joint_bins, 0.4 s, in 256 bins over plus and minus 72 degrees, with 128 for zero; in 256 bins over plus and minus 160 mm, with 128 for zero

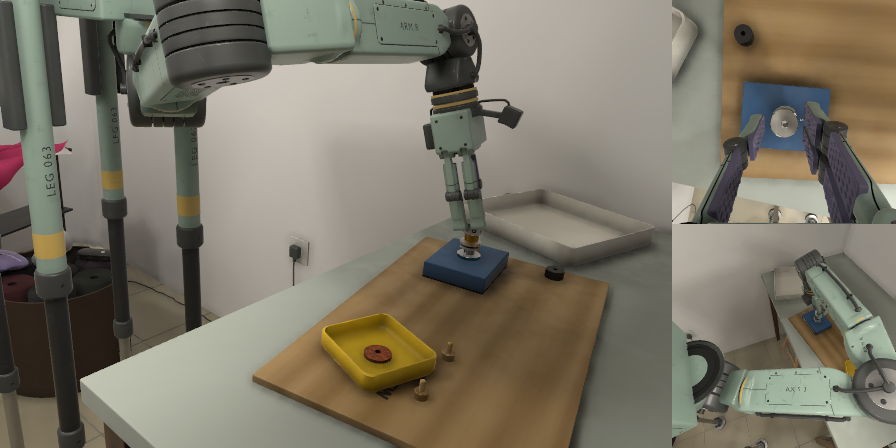R joints 37 105 -81 122 90 -86 -102, 659 184 101, 30 4 -95, 14 -99 0, 39. Torso joints 591. Base. Camera 917 -552 348, -52 78 -35, 82 58 7

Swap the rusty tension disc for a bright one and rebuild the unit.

124 130 133 118 136 122 122 84 128 128 128 128
